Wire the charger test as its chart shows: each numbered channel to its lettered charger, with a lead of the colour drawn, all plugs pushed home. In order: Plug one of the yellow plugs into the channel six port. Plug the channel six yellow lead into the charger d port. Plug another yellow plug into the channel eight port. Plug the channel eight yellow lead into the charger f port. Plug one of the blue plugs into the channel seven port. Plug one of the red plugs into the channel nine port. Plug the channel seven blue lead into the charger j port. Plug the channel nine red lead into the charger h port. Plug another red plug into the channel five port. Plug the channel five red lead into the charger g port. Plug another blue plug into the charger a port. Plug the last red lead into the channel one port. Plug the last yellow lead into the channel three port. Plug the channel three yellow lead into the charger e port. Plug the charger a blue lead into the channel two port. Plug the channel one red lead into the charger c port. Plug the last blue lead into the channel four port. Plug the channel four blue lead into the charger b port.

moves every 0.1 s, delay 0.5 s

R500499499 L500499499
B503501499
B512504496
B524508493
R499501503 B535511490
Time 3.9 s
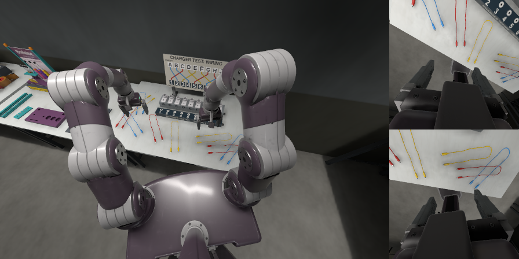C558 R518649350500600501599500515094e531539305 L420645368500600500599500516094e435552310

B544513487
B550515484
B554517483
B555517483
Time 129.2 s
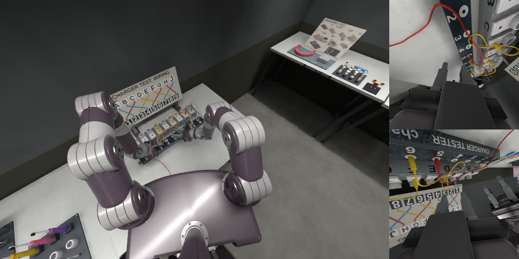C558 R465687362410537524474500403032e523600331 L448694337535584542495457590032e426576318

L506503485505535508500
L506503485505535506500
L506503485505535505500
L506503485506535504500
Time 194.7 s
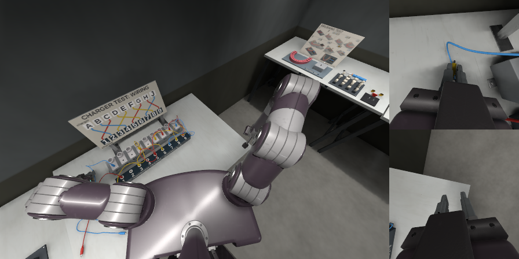C558 R589683356523588541588500452032e570564321 L331721305479571567596500529011e379621263

L492505497
L497505498
L500503499
L501501500
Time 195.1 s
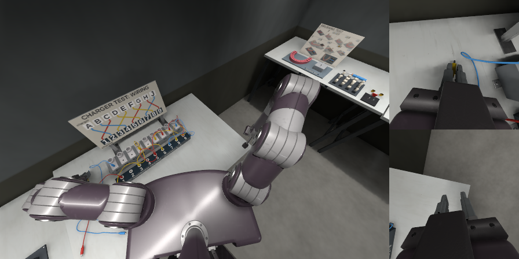C558 R589683356523588541588500452032e570564321 L323720303480571568596500529011e377625261

hold
hold
hold
L501499499501500500510
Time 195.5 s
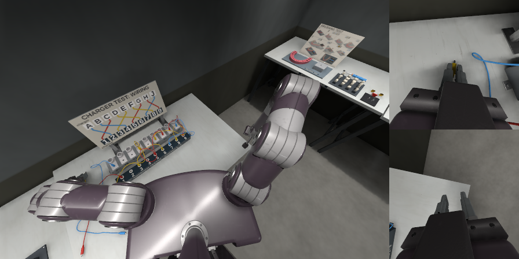C558 R589683356523588541588500452032e570564321 L320723302480571567596500529011e377629260

L501499499501500500506
hold
hold
L501499499
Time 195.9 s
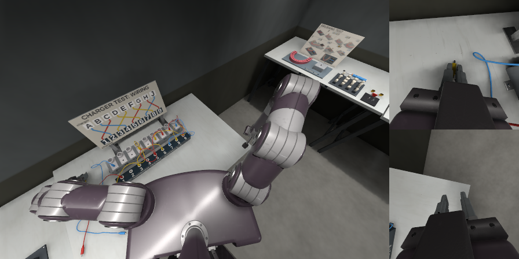C558 R589683356523588541588500452032e570564321 L320723302480571567596500529011e377629260

L502500498
L502500497500500500483
hold
L501500499
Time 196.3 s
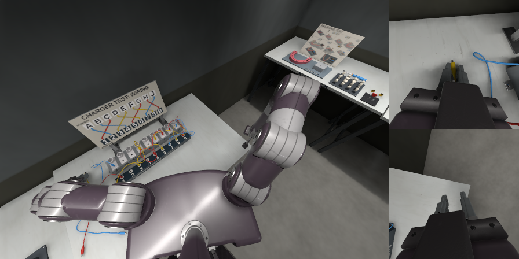C558 R589683356523588541588500452032e570564321 L320723302480571568596500529017e377630260

hold
hold
hold
L501500499499500500510
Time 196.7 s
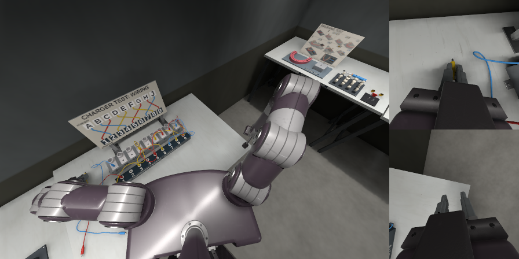C558 R589683356523588541588500452032e570564321 L320723301480571568596500529011e377630260

hold
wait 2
L501498500500498500500
L500499500500492501500
L500499500500488501500
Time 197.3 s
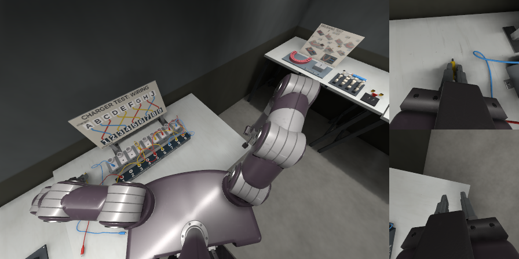C558 R589683356523588541588500452032e570564321 L320723301480571567596500529021e377630260

L500499500500488500500
L500500500500490500500
hold
hold
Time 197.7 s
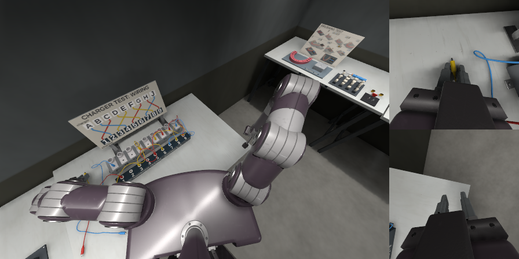C558 R589682356523588541588500452032e570564321 L320723301478571567595500532021e378628260

hold
L501499500500500500479
hold
hold
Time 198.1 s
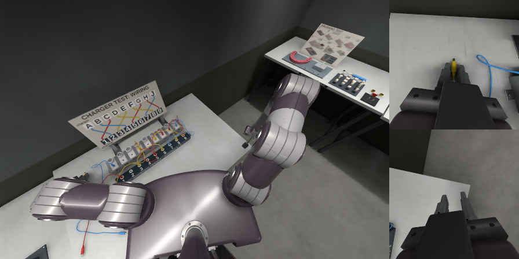C558 R589683356523588541588500452032e570564321 L320724302467571562588500547021e379626262

hold
hold
hold
L500499500500500500510
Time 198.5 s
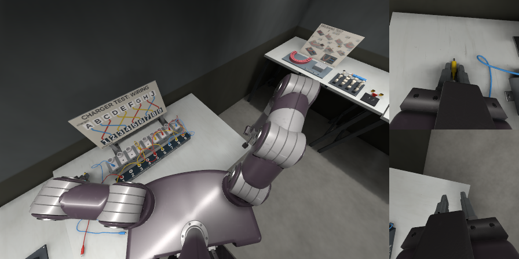C558 R589683356523588541588500452032e570564321 L320723301466571562588500547011e379626262

hold
hold
L501499499
hold
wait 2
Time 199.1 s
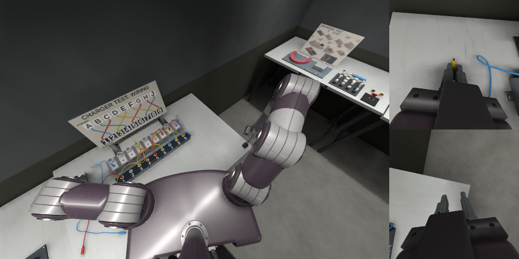C558 R589683356523588541588500452032e570564321 L320724302467571562588500547011e379626262

hold
L501500500
L501501500
L501502500
hold
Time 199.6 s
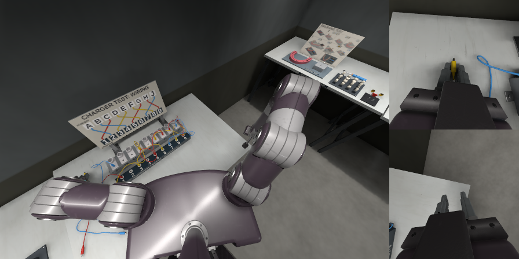C558 R589683356523588541588500452032e570564321 L320724302467571562588500547021e379626262

hold
L501501500
L501500500500499500500
L500499500500496500500
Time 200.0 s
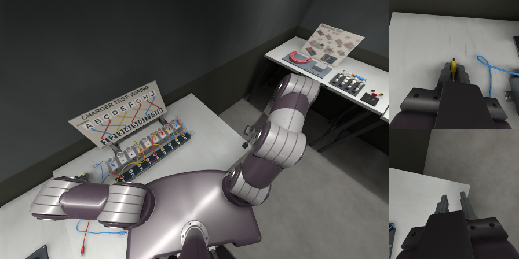C558 R589683356523588541588500452032e569564321 L319724302466571562588500547021e379627262

L499499501500494500500
L499499502500493500500
L500499502500492500500
L500499501
hold
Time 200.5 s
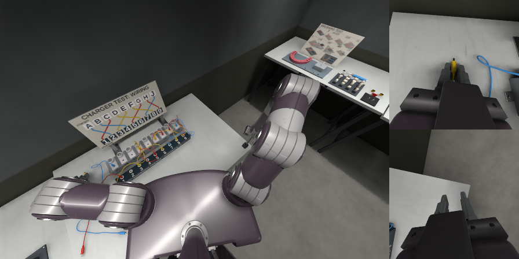C558 R589683356523588541588500452032e570564321 L320724302466571562587500549021e380626262

hold
L501499499500500500479
hold
hold
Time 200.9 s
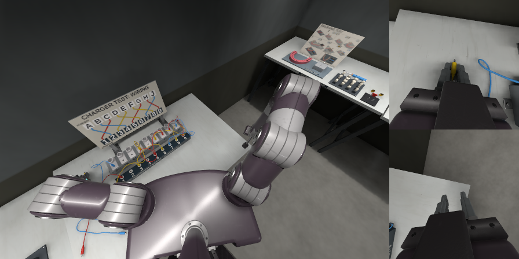C558 R589683356523588541588500452032e570564321 L319724302459571558582500557021e382625264

hold
hold
hold
L501481500500498497500
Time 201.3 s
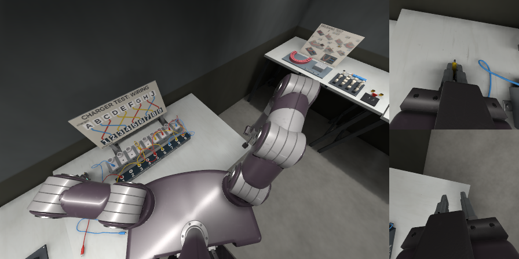C558 R589683356523588541588500452032e570564321 L319724302459571558582500558011e382625264

L504464500501495493500
L512457500503490485500
L520457499504484476500
L525460499503480472500
L526464499501478472500
L527467500499477474500
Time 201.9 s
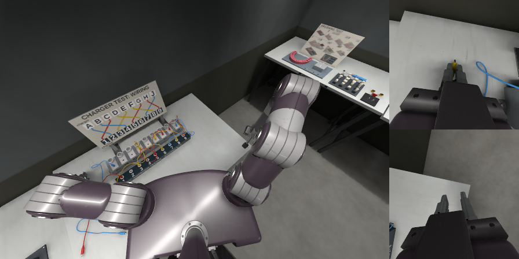C558 R589682356523588541588500452032e570564321 L320716302460572556579496561011e382616265

L528469499497476475500
L527470498495474477500
L527471498493473479500
L526470497491471483500
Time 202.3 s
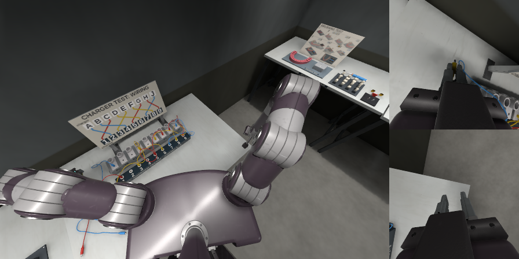C558 R589683356523588541588500452032e570564321 L329699302474583550550468580011e380592267

L525470497490470487500
L524470497491469492500
L523471497492469496500
L521472498495470499500
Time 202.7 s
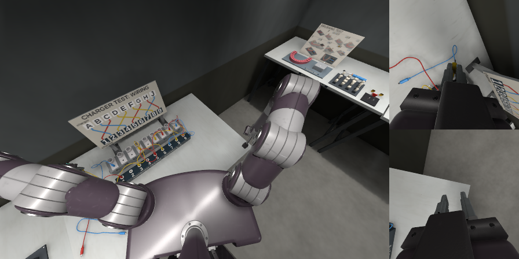C558 R589683356523588541588500452032e570564321 L341686302487592536503464593011e383572272

L519473498499471503500
L520475500503471505500
L522476505510470506500
L521479507512474505500e529482495
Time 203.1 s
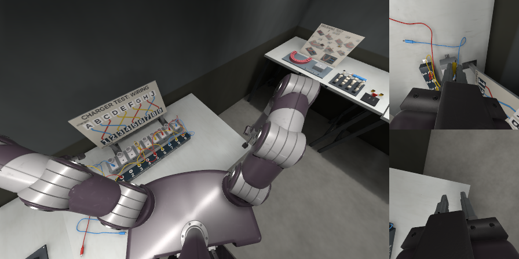C558 R589683356523588541588500452032e570564321 L351673300487598517456478587011e392557278

L515488505509483503500
L510495505507490501500
L508498506506492501500
L508498505506493501500
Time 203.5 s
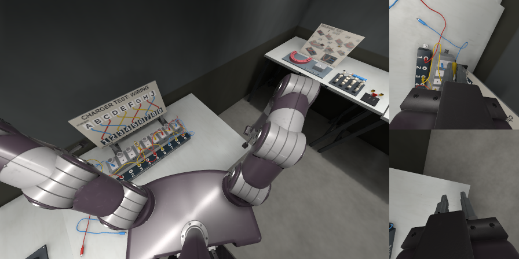C558 R589683356523588541588500452032e570564321 L360662301473595514424470557011e405545278

L509498505506493501500
L509497504506493501500
L510498504507493501500
L511501507508491500500
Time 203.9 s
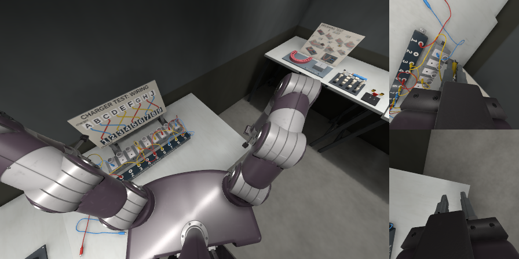C558 R589682356523588541588500452032e569563321 L365658304466592519415462537011e411542278

L512503509509490500500
L511504509509490501500
L512504509509490501500
L517506514512487500500
